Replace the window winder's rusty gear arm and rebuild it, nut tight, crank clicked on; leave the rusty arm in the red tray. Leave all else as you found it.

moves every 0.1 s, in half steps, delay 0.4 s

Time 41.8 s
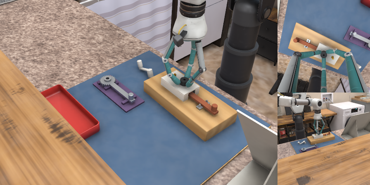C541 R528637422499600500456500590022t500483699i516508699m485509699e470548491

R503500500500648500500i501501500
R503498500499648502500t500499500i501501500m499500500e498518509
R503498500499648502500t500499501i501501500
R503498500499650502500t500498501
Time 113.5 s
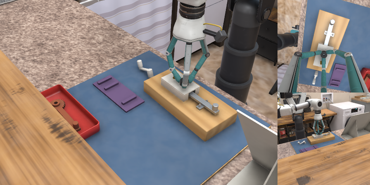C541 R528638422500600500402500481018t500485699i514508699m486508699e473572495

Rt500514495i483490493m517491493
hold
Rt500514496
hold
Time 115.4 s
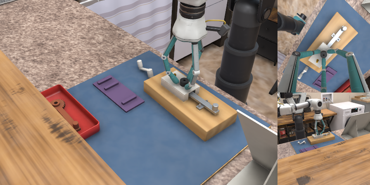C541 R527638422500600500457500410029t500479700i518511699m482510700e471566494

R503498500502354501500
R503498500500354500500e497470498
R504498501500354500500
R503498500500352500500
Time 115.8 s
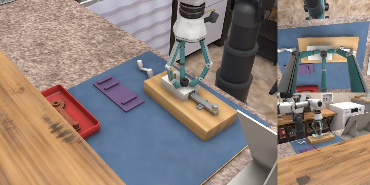C541 R527638422500600500541500409031t500478700i518511699m481511700e471561493

R504498501500352500500
R503498500502352501500
R503498500502352501500
R503500500502352501500
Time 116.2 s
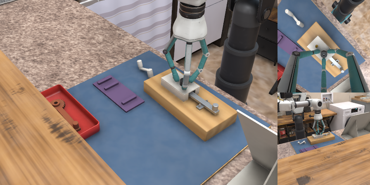C541 R527638422500600500592500460031t500478700i518511699m481511700e470557493

R503498500500352500500
R503498500500354500500e498476499
R503498500500354500500
R503498500500354500500
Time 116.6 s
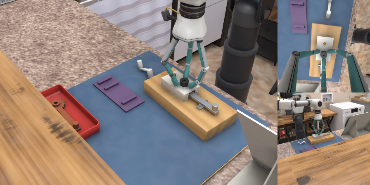C541 R527638422499600500585500553031t500478700i518511699m481511700e470554492

R503498500500352500500
R503498500502358501500
R503498500502370501500e500484500
R503498500502400501500
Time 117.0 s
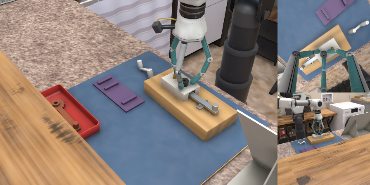C541 R527638422499600500526500596031t500478700i518511699m481511700e470550492

R503498500500440500500
hold
hold
hold
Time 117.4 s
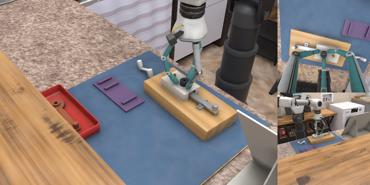C541 R527638422499600500449499586031t500478700i518511699m481511700e471548491

hold
Rt500506500i496498500m504497500
hold
Rt500506500i496498500m504497500
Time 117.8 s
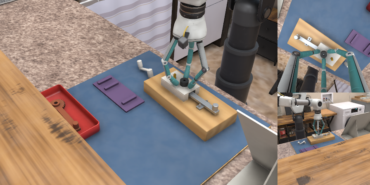C541 R527638422499600500434500575031t500478700i518511699m481511700e471547491

Rt500501500i496497500m505498500
Rt500502499i499499499m502499499
Rt500507497i493496497m508496497
Rt500513496i487492495m513492495
Rt500515495i483490494m517490493
R503498500500520500500
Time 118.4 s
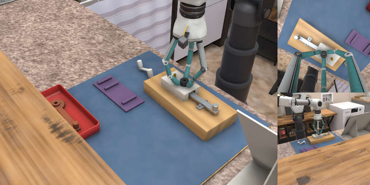C541 R527638422499600500434500576020t500484699i514509699m486508699e471547491

R503498500500554500500
R503498500500592500500m516489493
R503498500500622500500e499508502
R503498500500638500500
R503498500500646500500
R503498500500648500500
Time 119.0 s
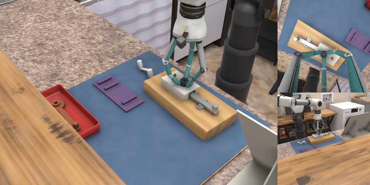C541 R527638422500600500455500589018t500485699i514508699m487509699e470549491

R503498500499648502500
R503498500499648502500m515488494
R503498500499648502500
R503498500500648500500
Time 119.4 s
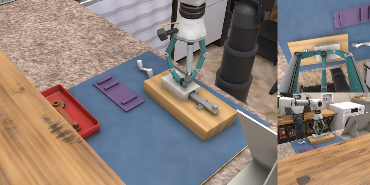C541 R527638422500600500524500597018t500485699i514508699m487509699e470551492

R503498500500648500500
R503498500500648500500
R503498500500648500500i484490493m515487493e501518506
R503498500499648502500
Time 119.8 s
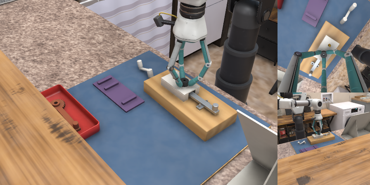C541 R527638422499600500589501546018t500485699i514508699m487509699e470554492

R503498500499648502500
R503498500499648502500
R503498500498648499500
R503498500498648499500e501520506
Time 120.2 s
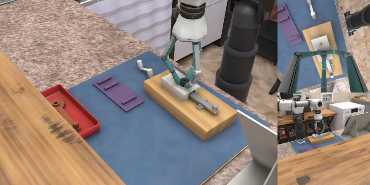C541 R527638422500600500588500453018t500485699i513508699m487508699e470558493

R503498500500648500500
R503498500500648500500
R503498500500648500500
R503498500499648502500
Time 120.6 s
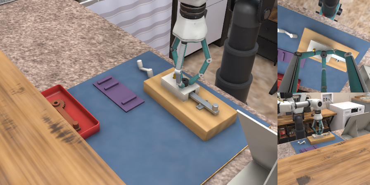C541 R528638422500600500532500405018t500485699i513508699m487508699e471563494

R503498500499648502500
R503498500499648502500i484490494m514487494
R503498500500648500500e505528507
R503498500500642500500
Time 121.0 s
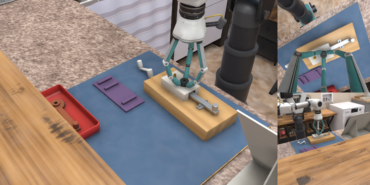C541 R527638422500600500449500414018t500485699i513508699m487508699e471567494

R503498500500630500500
R503498500499600502500
R503498500499560502500
hold
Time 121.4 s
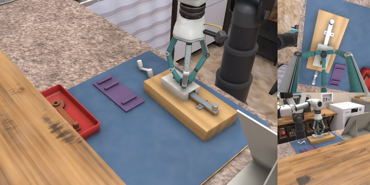C541 R527638422500600500402500482018t500484699i513508699m486508699e473572495

hold
hold
hold
R503498500500498500500t500507498i493495497m508493497
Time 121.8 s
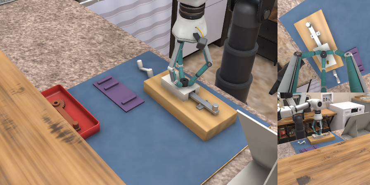C541 R527638422500600500406500535018t500484699i513508699m486507699e474575495

R503498500500490500500t500499500i499500500m500500501
R503498500500460500500i501500500m499500500
R504498501500426500500t500499500i501501500m499501500
R504498501502390501500t500499500i502501500m499501500
R504498501502368501500t500498500i502501500m498502500e490468500
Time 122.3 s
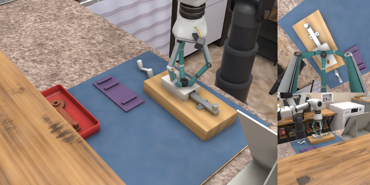C541 R527638422500600500407500536019t500484699i513509699m486508699e474575495

R503498500500356500500t500497500i502501500m497502500
R503498500501352498500i502500500
R503498500501352498500i502500500
R503498500502352501500t500499500e492464497
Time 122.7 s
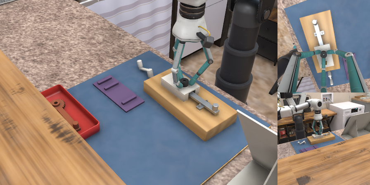C541 R528638422499600500400499493024t500482699i515510699m484508700e473572495

R501498498500352500500m500501500
R503498500500352500500i501500500
R503498500500352500500
R503498500502352501500
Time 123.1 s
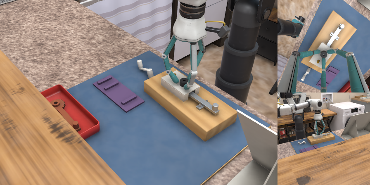C541 R528638422500600500440500420029t500479699i518511699m481510700e472567494

R503498500502350501500
R503498500502350501500e496472499
R503498500501352498500
R503498500500352500500
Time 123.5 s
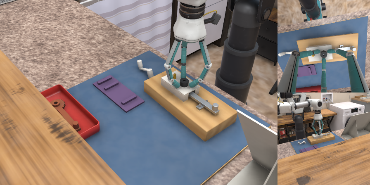C541 R528638422500600500521500402031t500478699i519511699m481511700e471562494

R503498500500352500500
R504498498502350501500
R503498500502350501500e499472494
R504500501502352501500
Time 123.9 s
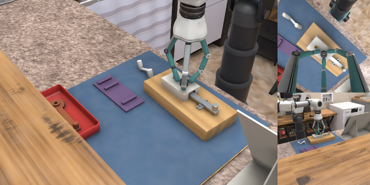C541 R527638422500600500588500453031t500478699i519511699m481511700e470558493

R503498500500352500500
R503498500500354500500
R503498500500364500500
R503498500500380500500
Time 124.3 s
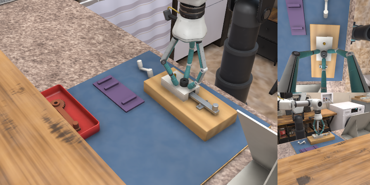C541 R527638422499600500589500547031t500478699i519511699m481511700e470553492

R503498500500420500500
R503498500500458500500
hold
hold
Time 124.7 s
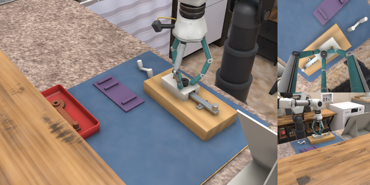C541 R527638422500600500536500593031t500478699i519511699m481511700e470551492

hold
Rt500503500i498499500m503498500
Rt500505500i496498500m505497500
Rt500505500
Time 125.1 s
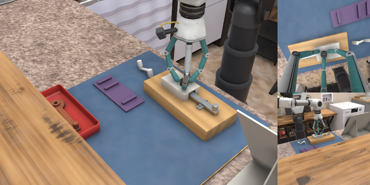C541 R527638422500600500510500599031t500478699i519511699m481511700e470551492

Rt500505500i496498500m505497500
Rt500501500i496498500m501499500
Rt500502500i499499500m503498499
Rt500514495i483490493m518489492
Rt500525490i471483486m531482485
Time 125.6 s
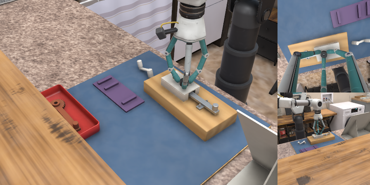C541 R527638422500600500510500599022t500483700i515509700m485509700e470551492

R503500500500504500500t500526489i470483485m532481484
R504498501500532500500t500524490e499494502
R504498501500566500500m532481484
R504498501500600500500t500523491i470485486
R503498502500622500500i469487486m530479485
R503498502500632500500
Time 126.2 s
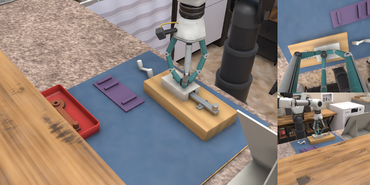C541 R527638422500600500512500599017t500486698i513507699m487508699e470551492

R504498501500636500500i468488486m529478485
R504498501500636500500t500527489i464486483m533476482
R504498501500636500500t500530487i460484480m537474478
R504498501500636500500t500533485i456482477m541472475
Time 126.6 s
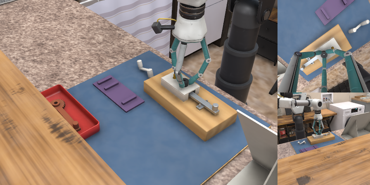C541 R527638422500600500563500577017t500486698i515505699m488509699e470552492

R506498499500636500500e503514500
R506498499500636500500m541471475
R506496499499636502500m540471475
R504496498499636502500
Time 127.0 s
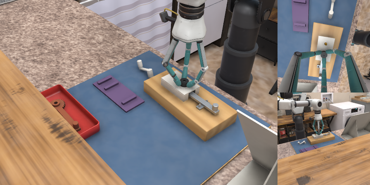C541 R527638422500600500600500510017t500486698i514506699m488509699e470556493

R504498498500636500500i456483476
R504498498500626500500t500525490i463488483m533475482
R502496497500614500500
R502498497500596500500t500524491i465489484m531476483
